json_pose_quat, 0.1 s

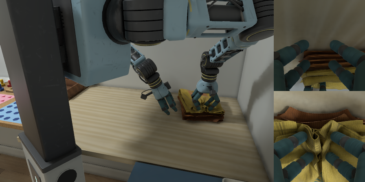R 510 -163 61, 9 10 -99, -69 73 1, 33, tips 18 -25 129, 19 24 128, -19 17 128, -19 -17 128. L 418 -53 46, 39 -32 -86, 72 69 8, 30, tips 18 23 131, 19 -23 131, -19 -23 131, -19 23 131. Base. Camera -249 -544 465, 63 68 -38, 73 -69 -2
{"right": {"position": [0.510, -0.163, 0.061], "rotation": [0.061, -0.368, 0.927, 0.032], "gripper": 0.033, "thumb": [0.018, -0.025, 0.129], "index": [0.019, 0.024, 0.128], "middle": [-0.019, 0.017, 0.128], "ring": [-0.019, -0.017, 0.128]}, "left": {"position": [0.418, -0.053, 0.046], "rotation": [0.253, 0.391, 0.882, -0.068], "gripper": 0.030, "thumb": [0.018, 0.023, 0.131], "index": [0.019, -0.023, 0.131], "middle": [-0.019, -0.023, 0.131], "ring": [-0.019, 0.023, 0.131]}, "base": [0.000, 0.000, 0.000]}

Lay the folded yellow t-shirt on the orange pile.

{"right": {"position": [0.511, -0.165, 0.055], "rotation": [0.067, -0.368, 0.927, 0.026], "gripper": 0.046, "thumb": [0.018, -0.036, 0.131], "index": [0.019, 0.033, 0.131], "middle": [-0.019, 0.034, 0.131], "ring": [-0.019, -0.034, 0.131]}, "left": {"position": [0.419, -0.053, 0.045], "rotation": [0.253, 0.391, 0.883, -0.068]}}
